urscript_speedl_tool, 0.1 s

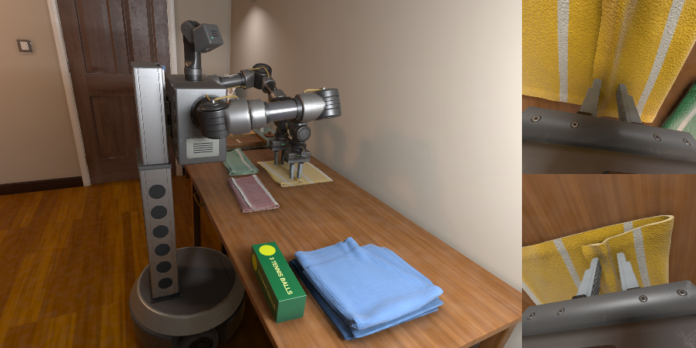R 190 566 1267, 1 100 0, -93 1 -37, 26. L 126 566 1421, 0 100 0, -93 0 -37, 26. Base. Camera 1353, 2 41 91, 100 -6 0

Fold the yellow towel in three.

speedl(in_tool([-0.003, 0.004, 0.006, 0.00, 0.00, 0.00]), a=5) # right
rq_move(194) # right
speedl(in_tool([-0.002, -0.002, 0.013, 0.00, 0.00, 0.00]), a=5) # left
rq_move(195) # left
set_base([0.000, 0.000, 0.00])
